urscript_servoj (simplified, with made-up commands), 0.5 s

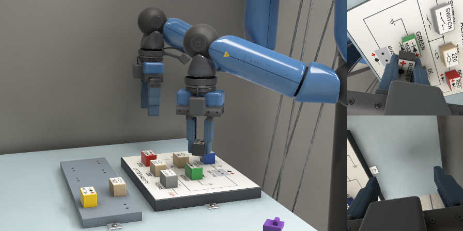R joints -5 -5 122 0 -114 5, 393 -190 919, 5 0 -100, 0 -100 0, 94. L joints -25 -10 121 0 -110 88, 336 99 887, 0 0 -100, 90 -45 0, 25. Torso joints 733. Camera 632 1140 1197, -22 -95 -22, -97 22 0
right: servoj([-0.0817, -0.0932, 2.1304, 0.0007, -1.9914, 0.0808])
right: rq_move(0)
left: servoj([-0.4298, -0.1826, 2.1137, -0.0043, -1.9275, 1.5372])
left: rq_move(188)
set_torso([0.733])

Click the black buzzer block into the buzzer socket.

left: servoj([-0.5305, -0.3118, 2.1417, -0.0038, -1.8334, 2.1852])
left: rq_move(255)
